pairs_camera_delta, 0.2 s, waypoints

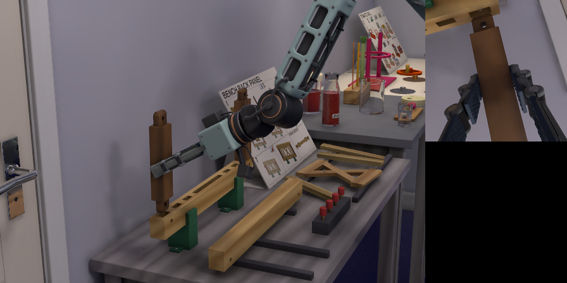R -93 48 1449, -78 38 50, -43 26 -87, 41. Base. Camera 1419, -2 -96 -28

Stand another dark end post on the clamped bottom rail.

position x=+2 y=+7 z=+2 grip=-39
